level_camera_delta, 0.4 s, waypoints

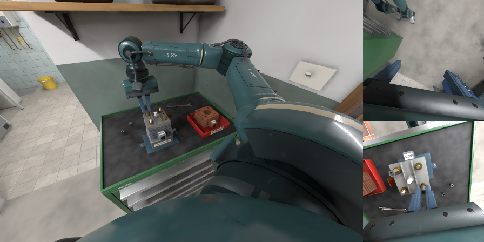R -143 289 396, 0 100 0, -89 0 -45, 12. L -521 189 -157, 0 100 0, -70 0 -72, 110. Base. Head -46 42. Camera 463, 0 67 75, 100 0 0

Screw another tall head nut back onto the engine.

R500502500500603500496 L500500500 B500500500 E500500
